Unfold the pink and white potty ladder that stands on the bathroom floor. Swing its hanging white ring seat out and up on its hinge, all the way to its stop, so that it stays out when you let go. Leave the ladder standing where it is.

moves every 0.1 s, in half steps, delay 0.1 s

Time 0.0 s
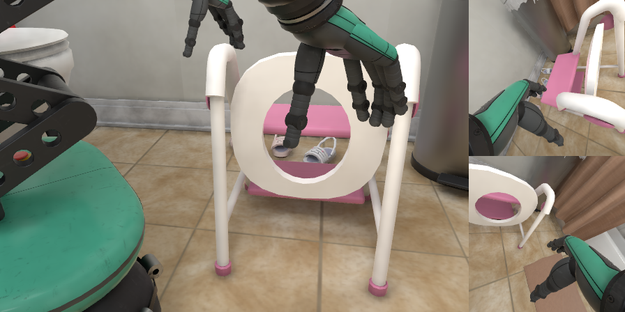C527 R529543348500600499584500555096t515488623i521606624m504606625r487607622l472604602e449459285 L491538440499600499416499446096t515512623i521394624m504394625r487393622l472396602e388493453

hold
R499510512499494498500t500506501i500494501m500494500r500494500l500496502 L499498503
R500528530496484497500t500511501i500489501m500488500r500488500l500491504 L497496506
R500548547495474496500t500511501i500488501m500488500r500488500 L492494511
R500558559495468496500t500504500i500495500m500501500r500494500 L490494512
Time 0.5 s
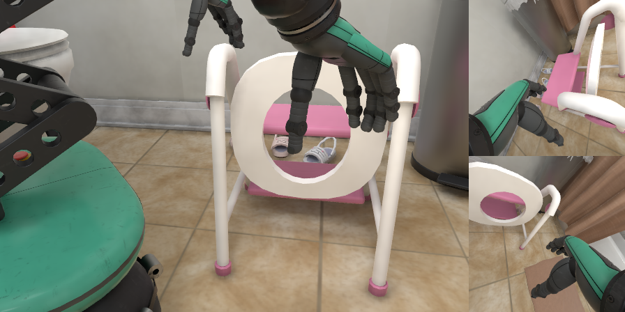C527 R528546351501600498581500559091t515493624i521599625m504601625r488601622l472600604e452461286 L490537441499600499416499446096t515512623i521394624m504394625r487393622l472396602e388492453

R499564566495466496500t500512501i500495501m500498500r500495500l501496502 L490492515
R499564566494466494500t500503500i500498500m500497500r500498500 L489492517
R500566568494464494500t500503500i500497500m500495500r500497500 L489490517
R499568571494464494500m500495500 L489490517
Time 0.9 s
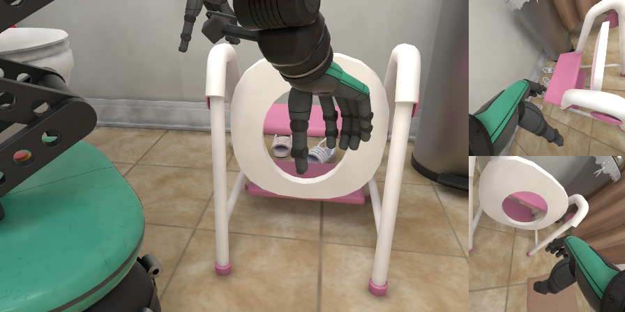C527 R529560365506600494563501578073t515504625i521591626m504594625r488592622l473593607e463468292 L488536444499600499416499446096t515512623i521394624m504394625r487393622l472396602e385492455

R499570571494464494500t500512500i500496500 L489490517
R498570573497466495500t501525498i500490500m500494499 L489492517
R500572572497466495500t500503500i500499500m500499500 L489492517
R500572572497468495500t500490500i500503500l500499500 L491492516
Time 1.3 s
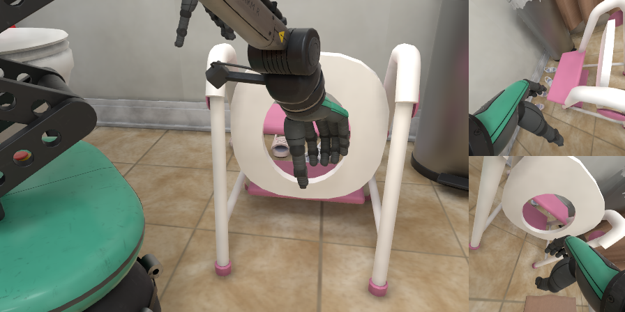C527 R529573377511599492544502590060t515514625i521587626m504590625r488591622l473593608e475476303 L486534447499600499416499446096t515512623i521394624m504394625r487393622l472396602e383491457

R502566567495474496500 L491494514
R504558559498480496500l500499501 L492494511
R504540541499488498500l500501500 L493496508
hold
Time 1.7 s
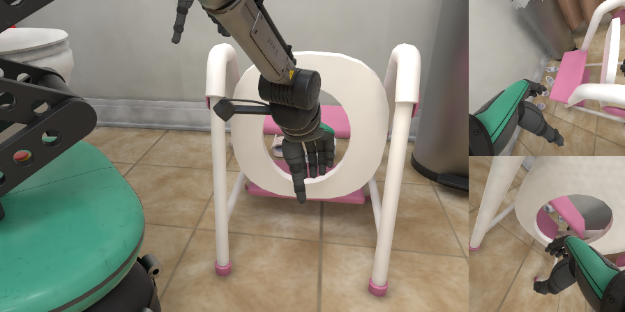C527 R531588392516598492525504597071t515504625i521590626m504590625r488591622l473592608e485481319 L484533450500600499416499446096t515512623i521394624m504394625r487393622l472396602e381490459

hold
hold
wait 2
R498502501 L500502500
R496514497e499514498 L499514498e500512504
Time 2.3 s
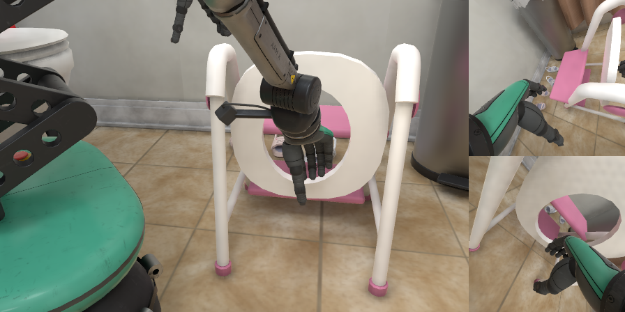C527 R531589393516598492525504597071t515504625i521590626m504590625r488591622l473593608e487482322 L484533451499600499416499446096t515512623i521394624m504394625r487393622l472396602e380490459

R495528498e502528495 L497526499498500501500e501528506
R499530498e505536488 L497530499e503538505
R506512503e508522489 L504512503502500499500e504528503
R506496503 L504496503
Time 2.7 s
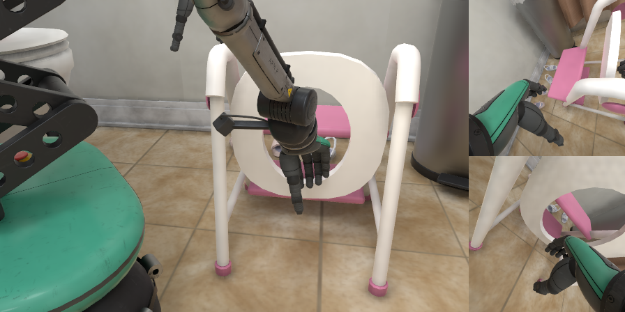C527 R530594392515598492525504597071t515504625i521590626m504590625r488591622l473593608e487487321 L483538451499600498416498446096t515512623i521394624m504394625r487393622l472396602e380494460

hold
L499498498
hold
hold
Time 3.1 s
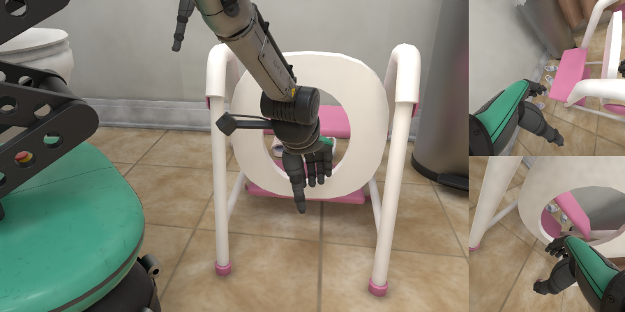C527 R531593393516598492525504597071t515504625i521590626m504590625r488591622l473593608e488487320 L484537451500600500416499446096t515512623i521394624m504394625r487393622l472396602e381496460

R505500518
R513498545
R520496576
R522496593
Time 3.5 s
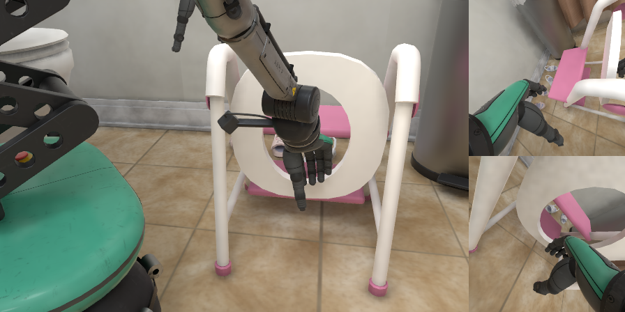C527 R532594397516598492525504597071t515504625i521590626m504590625r488591622l473593608e488488324 L484537451499600500416499446096t515512623i521394624m504394625r487393622l472396602e381496460

R519504592
R516516577
R509532556
R502544538501498502500
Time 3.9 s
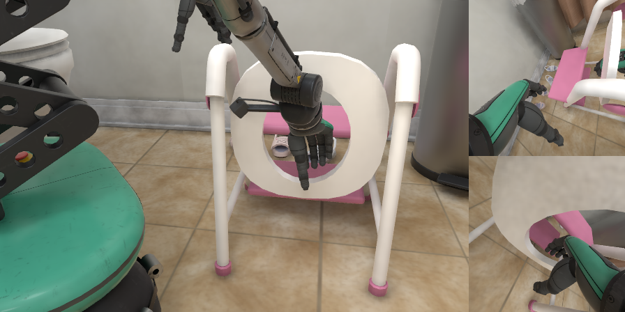C527 R536595414515598492525504597071t515504625i521590626m504590625r488591622l473593608e491491340 L484537451499600500416499446096t515512623i521394624m504394625r487393622l472396602e381496460

R500544516500498500500
R506532499
R505524493499502498500e488502538
R503518489e482506530
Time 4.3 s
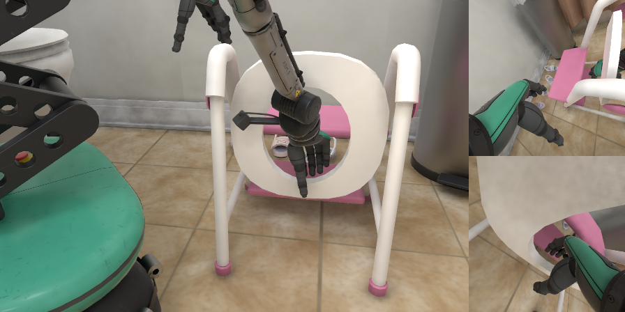C527 R537603419516598492524504597071t515504625i521590626m504590625r488591622l473593608e494490356 L484537451499600500416499446096t515512623i521394624m504394625r487393622l472396602e381496460

R492516481496500502500e498500505
R491508471494498501500e519490481
R487506466490498503500e519494467
R488500468488500504500e504500464
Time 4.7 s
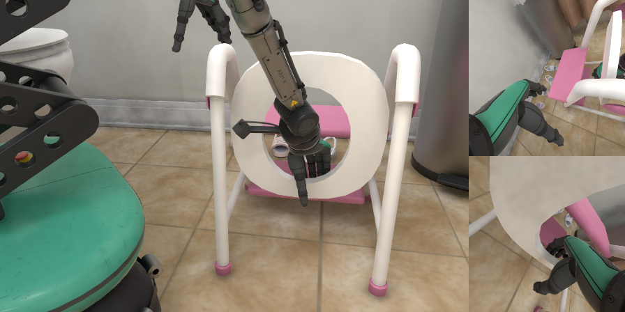C527 R536606415515598489524507597071t515504625i521590626m504590625r488591622l473593608e494490357 L484537451499600500416499446096t515512623i521394624m504394625r487393622l472396602e381496460

R492500468486502503500e493506465
R497498465488502502500e492506468
R494496463486500503500
R490492442476498506500m500499500
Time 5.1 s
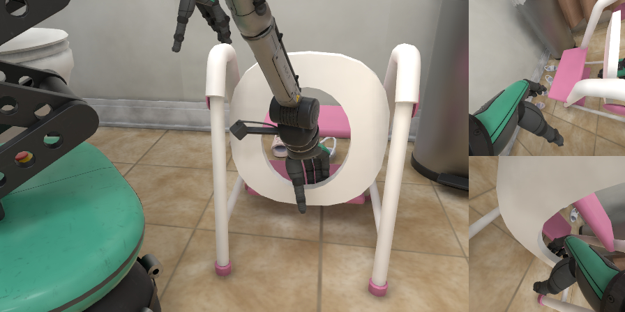C527 R534606409513597481524515596072t515504625i521591626m504591625r488591622l473593608e494490351 L484537451499600500416499446096t515512623i521394624m504394625r487393622l472396602e381496460

R485486424467498506500i500499500
R484478414464498508500m500498500
R484472415462500509500i500498500
R484466418462500509500i500498500
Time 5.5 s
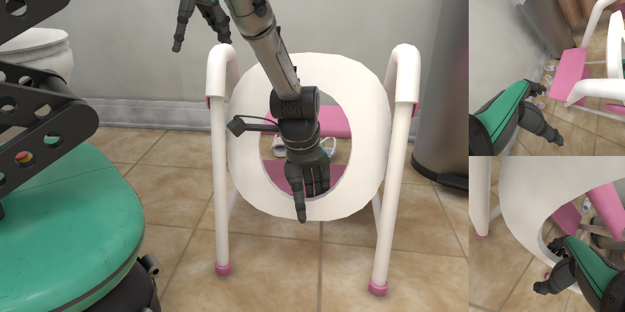C527 R532604396510593465522532592073t515504625i521591626m504591625r488591622l473593608e494489340 L484537451499600500416499446096t515512623i521394624m504394625r487393622l472396602e381496460

R484460423462498509500i500498499
R485452424462498509500
R485446429462500509500
R485442433462500509500i500498500m500498500
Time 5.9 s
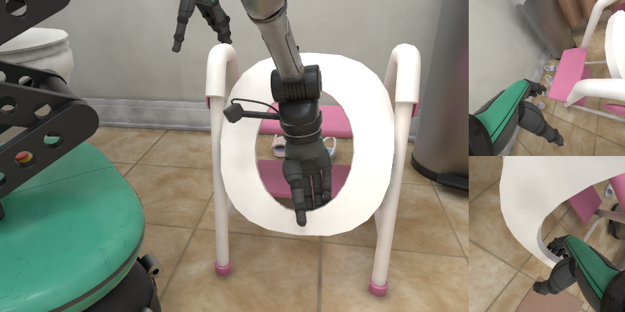C527 R528595377505579439519559578072t515504625i521591625m504591625r488591622l473593608e497485331 L484537451499600500416499446096t515512623i521394624m504394625r487393622l472396602e381496460

R488436439462500509500m500497499l500498501
R490430442462500509500
R491426448460500510500i499497501e524476490
R491422453460500510500m500498500l499499500
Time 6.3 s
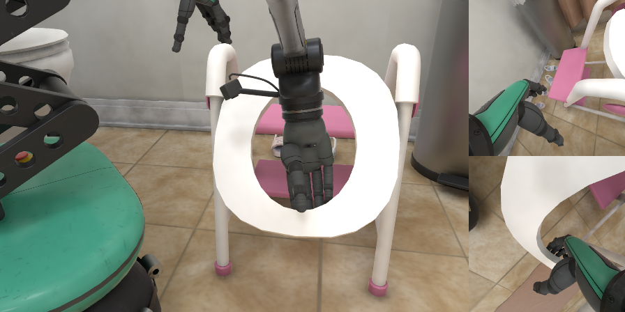C527 R525581363500561421514579560071t515504625i521590625m504590625r488591622l473592608e500481325 L484537451499600500416499446096t515512623i521394624m504394625r487393622l472396602e381496460

R493422461462500509500
R495430469468500508500i500499500l499500500
R498442479474500507500i500501500m500501501e518486504
R497458486480500504500l499502499e514488506
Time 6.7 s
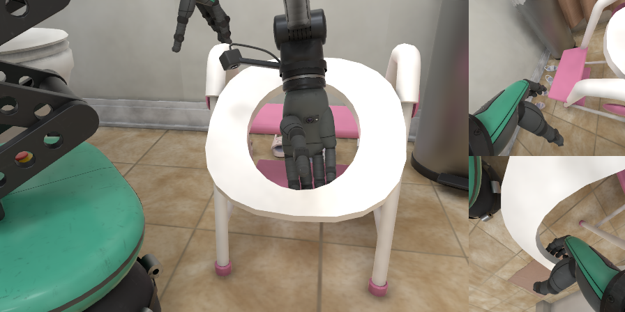C527 R523565354498539408509592538070t515504625i520588625m504589625r488591622l473591609e504477323 L484537451499600500416499446096t515512623i521394624m504394625r487393622l472396602e381496460

R500472491486500503500i501501500m500502500
R500486496
R499494498l498502500
hold
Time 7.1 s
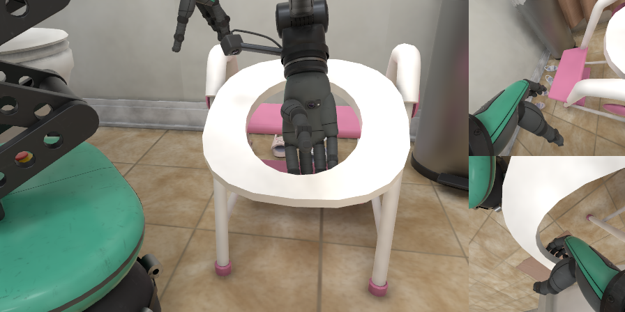C527 R523559352497529404506595529072t515504625i521590625m504590625r488591622l473592608e506475324 L484537451499600500416499446096t515512623i521394624m504394625r487393622l472396602e381496460

hold
R499490494496502500500m500499500
R498482488489500501500i499499500l501500500
R498484488l501500500
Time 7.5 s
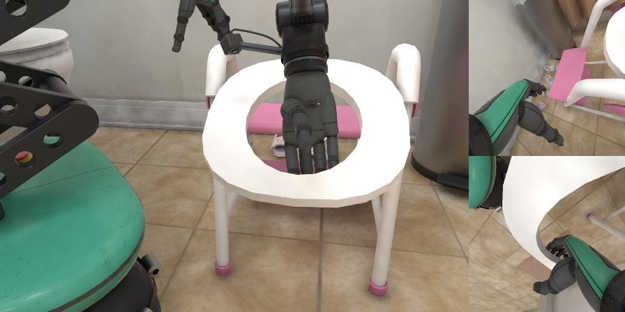C527 R522558352497528404506596528073t515504625i521591625m504592625r488591622l471593608e507475324 L484537451499600500416499446096t515512623i521394624m504394625r487393622l472396602e381496460

R498494492496500500500r500499500
R499496498m500497500l501497501
Ri500496501
R500498500t500496500i500499501m500500501r500502500l501500500
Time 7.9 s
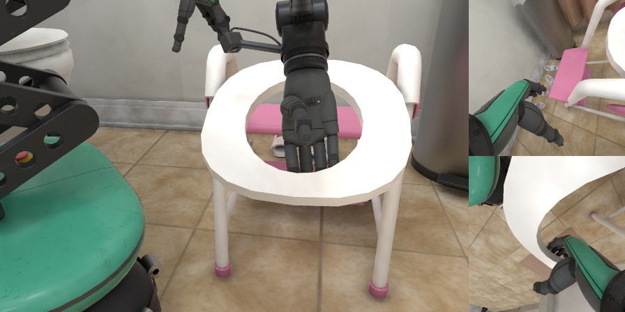C527 R522556350497524403505597524074t515504625i521593625m504593625r487592622l472594607e507475324 L484537451499600500416499446096t515512623i521394624m504394625r487393622l472396602e381496460

R502502508504500498500i500500501
R505506518510500497500r500502500l500501500
R507504530520500499500m500500499l499501500
R511496537526500498500i500501500
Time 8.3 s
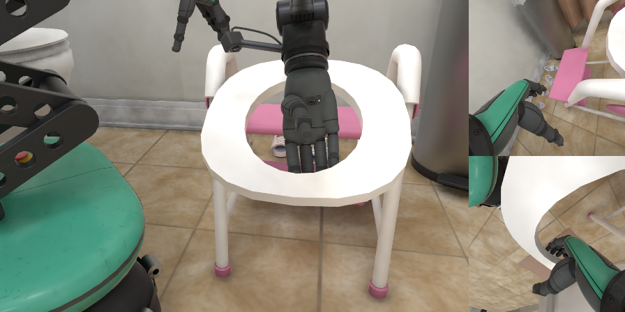C527 R523557352497527404506596527078t515500625i521593626m504593626r487594622l473595607e507475325 L484537451499600500416499446096t515512623i521394624m504394625r487393622l472396602e381496460

R511480537533500498500i500501499m500501499
R511466533538498498500m500501500
R508452523539498497500
R507444512539498497500
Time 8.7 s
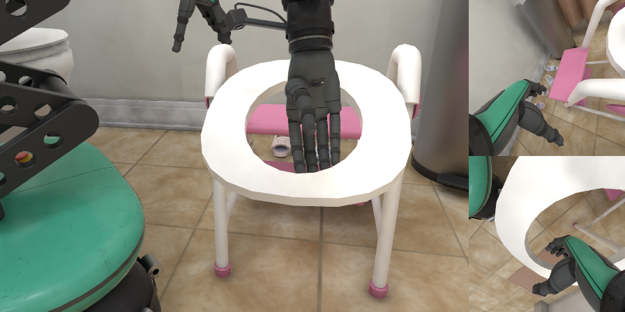C527 R525555360498547412507588547079t515500625i521594625m504594625r487595622l472595607e507472319 L484537451499600500416499446096t515512623i521394624m504394625r487393622l472396602e381496460

R504436498540500499500
R502432487538500500500
R500436482531500499500
R500448482524498499500
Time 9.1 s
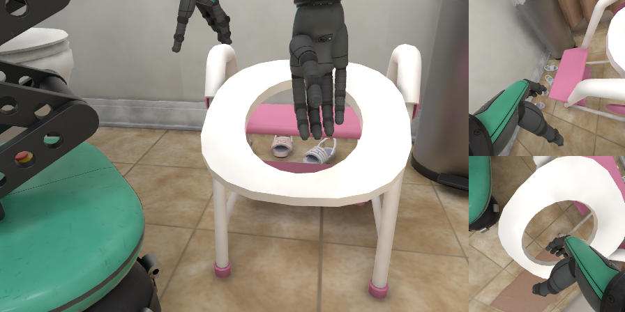C527 R526545361500568426508573568079t515500625i521594625m504594625r487595622l472596607e506458304 L484537451499600500416499446096t515512623i521394624m504394625r487393622l472396602e381496460

R498470488513500500500
hold
hold
R502500499500500500500
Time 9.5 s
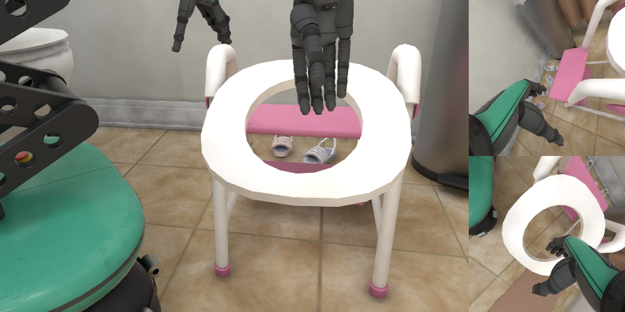C527 R525536359501578437508562578079t515500625i521594625m504594625r487595622l472596607e505448297 L484537451499600500416499446096t515512623i521394624m504394625r487393622l472396602e381496460

L500498500
hold
hold
hold
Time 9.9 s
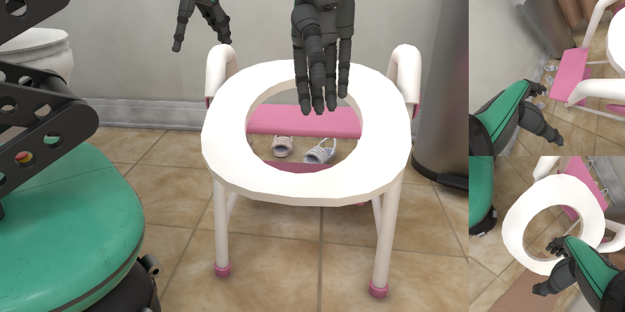C527 R526536359501578437508562578079t515500625i521594625m504594625r487595622l472596607e505448297 L484537451499600500416499446096t515512623i521394624m504394625r487393622l472396602e381496460

hold
hold
hold
hold
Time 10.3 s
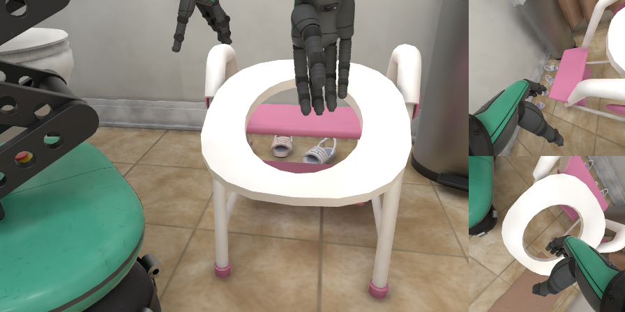C527 R526537359501578437508562578079t515500625i521594625m504594625r487595622l472596607e505448297 L484537451499600500416499446096t515512623i521394624m504394625r487393622l472396602e381496460

hold
hold
hold
hold
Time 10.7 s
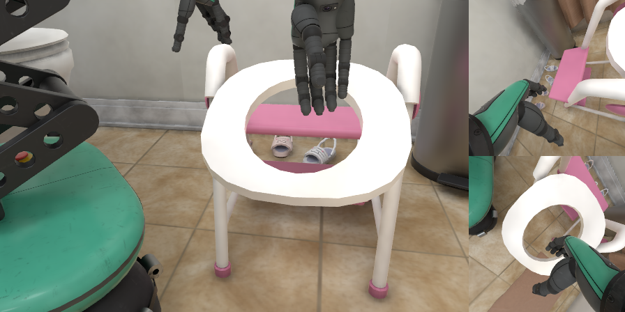C527 R526537359501578437508562578079t515500625i521594625m504594625r487595622l472596607e505448297 L484537451499600500416499446096t515512623i521394624m504394625r487393622l472396602e381496460

done
